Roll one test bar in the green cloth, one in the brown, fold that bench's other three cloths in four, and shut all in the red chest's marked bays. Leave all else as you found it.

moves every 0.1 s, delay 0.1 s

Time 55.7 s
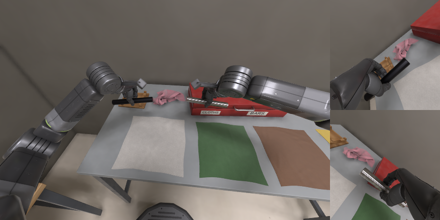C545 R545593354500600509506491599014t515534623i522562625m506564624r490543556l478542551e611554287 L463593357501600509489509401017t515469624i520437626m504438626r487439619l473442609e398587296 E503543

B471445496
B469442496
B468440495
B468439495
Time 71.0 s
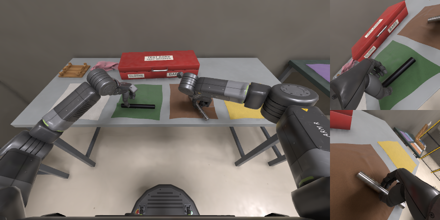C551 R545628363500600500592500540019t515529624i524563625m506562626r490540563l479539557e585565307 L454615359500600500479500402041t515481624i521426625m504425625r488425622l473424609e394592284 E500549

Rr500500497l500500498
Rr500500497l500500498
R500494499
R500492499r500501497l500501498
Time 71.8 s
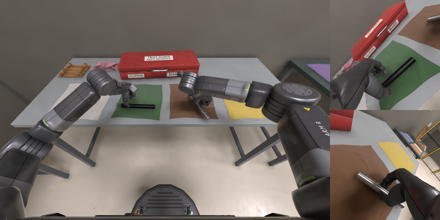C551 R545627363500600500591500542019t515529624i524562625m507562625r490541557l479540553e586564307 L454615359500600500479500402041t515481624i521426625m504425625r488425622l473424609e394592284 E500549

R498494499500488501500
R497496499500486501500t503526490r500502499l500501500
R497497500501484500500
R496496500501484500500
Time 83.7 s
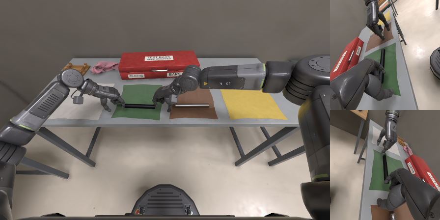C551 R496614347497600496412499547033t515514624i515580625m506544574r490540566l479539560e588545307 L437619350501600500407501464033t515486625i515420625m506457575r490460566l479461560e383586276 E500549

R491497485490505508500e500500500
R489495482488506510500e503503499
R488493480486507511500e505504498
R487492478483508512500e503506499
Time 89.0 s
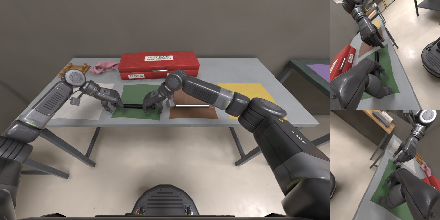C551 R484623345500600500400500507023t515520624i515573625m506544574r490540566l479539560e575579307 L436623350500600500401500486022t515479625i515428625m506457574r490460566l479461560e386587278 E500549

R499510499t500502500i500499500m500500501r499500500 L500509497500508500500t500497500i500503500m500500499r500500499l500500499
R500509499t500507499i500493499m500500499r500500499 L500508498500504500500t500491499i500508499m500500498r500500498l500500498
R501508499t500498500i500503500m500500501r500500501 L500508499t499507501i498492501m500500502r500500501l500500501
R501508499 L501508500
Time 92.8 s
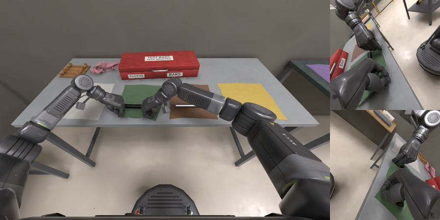C551 R480631345500600500400500506000t515544622i518553624m507545563r490543556l478542551e571583307 L439631349500600500400500496000t514447619i522456621m507455563r490457556l478458551e389590280 E500549

Li498506497
Li499507496
hold
hold
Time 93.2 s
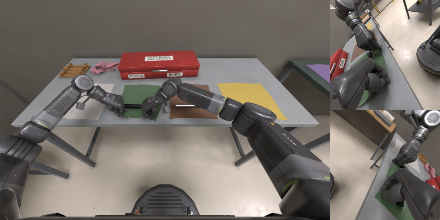C551 R480631345500600500400500506000t515544622i518553624m507545563r490543556l478542551e571583307 L439631349500600500400500496000t512447618i521457620m507455563r490457556l478458551e389590280 E500549

Li498505497
hold
R502500500t502513495i502487495m500500501r500500501l500500501 Lt505497499i499504498m500500501r499500501l500500501
Rt501505498i500494498m500500502r501498503l501498503 L500499499t507504503i499496502m500500502r500501504
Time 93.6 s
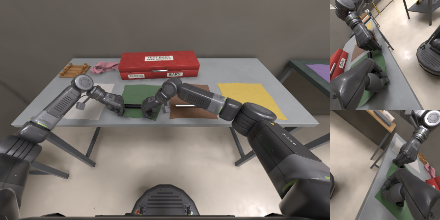C551 R480631345500600500400500506000t515544622i518553624m507545563r490543556l478542551e571583307 L439631349500600500400500496000t509447618i519458620m507455563r490457556l478458551e389590280 E500549

R503500499t500493501i499505501m500499506r500499505l501498506 L499499499t506516506i497485505m500500506r500502508l500501504
R504500499t500489502i498508502m500497509r500499505l501498506 L497499499t506520506i497481505m500501507r500501506l501502504
R505500499t500487502i498509501m500499504 L496498499r500500502l500501504
R506500499t500486502i498511502m500500502r500500502l500499503 L496498499t507518504i498483504r500500502
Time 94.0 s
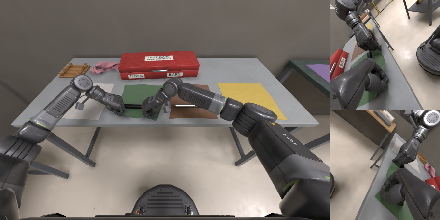C551 R481631345500600500400500506000t515537623i517556624m507542570r490541562l479540557e572583307 L437631349500600500400500496000t509458622i517448623m507456569r490459563l478460555e389590280 E500549

R506501499t500488501i498511501m500500502r500500502l500500502 L496499499m500500502l500500502
R506501499t500486501i498512501m499500502r500500502 L496500500t502509501i499490501m500500502r500500502
R505501499i498511500m499500502r500500502 L497500500t501505500m500500502r500500502l501500502
R504501500t500486500i499513500m500501502 L498500499t500507500i498488500m500500502r500501501
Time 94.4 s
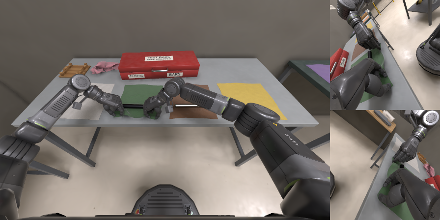C550 R483631346500600500400500506015t515525624i515567625m506543572r490541564l478539559e573583306 L435631349500600500400500496011t515472624i516435625m507456572r490459565l478460558e388589280 E500549

R504500500i500510500r500499501 L498499499i499489500r500501501l500500501
R504498499i500506500r500499501 L499497499i499491500l500501501
R503495499t500506500i501496500 L500494499m500501501
R502492499t501524497i502480497m500500498r500500498l501500498 L500491499i500501500e497494501
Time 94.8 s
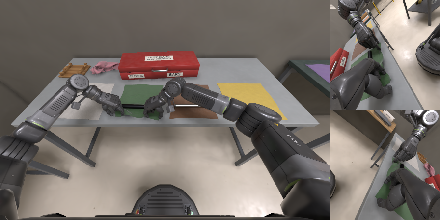C551 R484630345500600500400500506031t515515624i514578625m507544574r490540566l478539560e574583306 L434630349500600500400500496023t515478624i514423625m507456574r490460566l478460559e388589279 E500549

R502489498500502501500t503537490i504467490m500500497r500500497 L500489498500499500500t500502500i501503500
R503487497500505502500t500496501i500504501m500500501r500500501l500500501 L499487497500495498500i501503500
R504485497501509503500t499481504i499518504 L499486497500490496500t500504500i501500500
R504484496501513505500 L498484496501485495500t500503500i500499500
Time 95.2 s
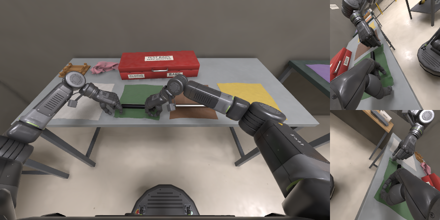C551 R485626345498600500401498511005t516533622i516562624m507544573r490540565l479539559e576582306 L434626349502600500400502491023t515479624i515426625m507457574r490460566l478461560e386587278 E500549

R505484495501516506500t499493501i499505501 L498483495502483495500t500504500i500497500
R505485494502517506500t500495500i500504500 L498484494502482494500
R504486495502514506500t500498500i500502500e515499495 L498486495501484494500t500504500i500497500
R503490496501510504500t500495500i500505500 L499490496501488496500
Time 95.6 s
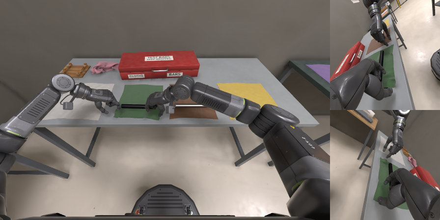C551 R486619343490599504407489534027t515518625i515576626m507544575r490540566l478539560e584582303 L433619347510599504407510466029t515483624i515423625m507457574r490460566l478461560e379586270 E500549

R502494498501507502500 L500494498501493498500
hold
hold
hold
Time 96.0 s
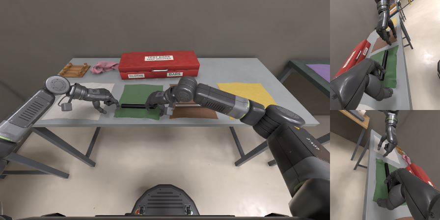C551 R487617343487599506410486542032t515515625i515579626m507544575r490540566l478539560e587582302 L432617347512599506410513458032t515486624i515421625m507457574r490460566l478461560e377585266 E500549

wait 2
Li500499500
Lt500503501i500495501m499500504r500500501
Lt500511501i502487501m499496520r500502512l501502505
Lt500519500i504481500m498475542r499493537l501500525
Lt501521498i505482499m498451543r497460552l497476545
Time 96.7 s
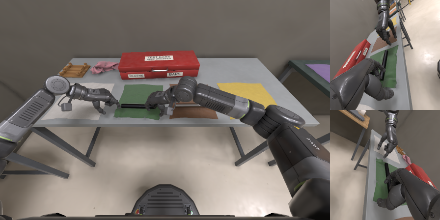C551 R487617343487599506410486541032t515515625i515579626m507544575r490540566l478539560e587582302 L432617347512599506410513458045t514493625i516411626m506456589r490462575l479463564e377585266 E500549

Lt501515497i504488498m499444526r498435539l492441538
Lt500508498i502494498m500467507r499443515l493439515
Lm500482500r500476500l497465497
Lm500493500r500491498l500486493
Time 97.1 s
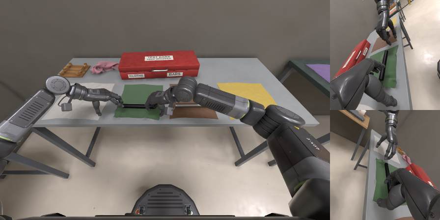C551 R487617343487599506410486541032t515515625i515579626m507544575r490540566l478539560e587582302 L432617347512599506410513458096t515512623i521399626m504400625r488398623l472404607e377585266 E500549

hold
Rt500499500i500501500
Rt500494501i501507501m499501509r500499503l501499500
Rt500485500i503516500m498512532r499500521l501497512 Lr500499500
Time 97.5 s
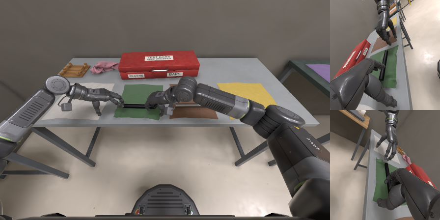C551 R487617343487599506410486541033t515514625i515580626m507544575r490540566l478539560e587582302 L433617347512599506410513458096t515512623i521399626m504394625r488394622l473399604e377585266 E500549

Rt500479499i505521499m498533545r498523548l500507535
Rt501480498i505518498m499553537r496554550l495538546
Rm499547518r498565529l492560530
Rm500529503r500541507l494551507
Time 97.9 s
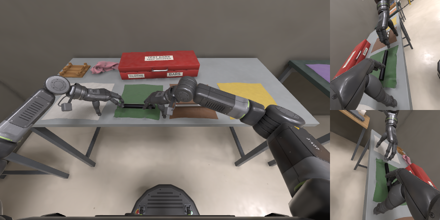C551 R487617343487599506410486541090t515490624i520604625m504586625r487577622l477561606e587582302 L432617347512599506410513458096t515512623i521399626m504394625r488393621l473399604e377585266 E500549

Rm500513499r501518498l498526495
Rl500511494
Rl500507496
R501499499500501501500 L501499499500499500500
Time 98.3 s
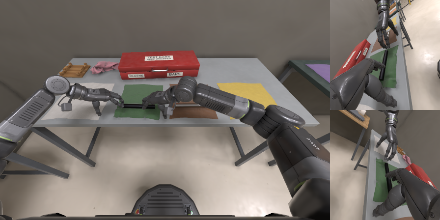C551 R487617343487599506410486541096t516488623i521604625m504606625r488606622l473600605e587582302 L432617347512599506410513458096t515512623i521399626m504394625r488393621l473399604e377585266 E500549

R501499498500502501500l499504498 L501499498501497499500
R502499497501504501500 L501499496501495499500
R502499497501507502500 L501498495501493498500
R502499496501510503500 L501498495502490497500
